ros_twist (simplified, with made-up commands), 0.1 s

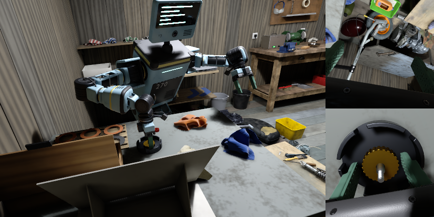R 449 -396 22, 1 0 -100, 94 -34 0, 66. L 588 195 173, 52 -8 -85, 14 99 -1, 110. Base. Camera 1129 -789 558, -74 53 -42, 61 79 -7

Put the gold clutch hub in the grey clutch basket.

right_twist: {linear: {x: -0.001, y: 0.000, z: 0.005}, angular: {x: 0.00, y: 0.00, z: 0.00}}
right_gripper: {position: 0.066}
left_twist: {linear: {x: 0.000, y: 0.000, z: 0.000}, angular: {x: 0.00, y: 0.00, z: 0.00}}
left_gripper: {position: 0.110}
cmd_vel: {linear: {x: 0.000, y: 0.000}, angular: {z: 0.00}}
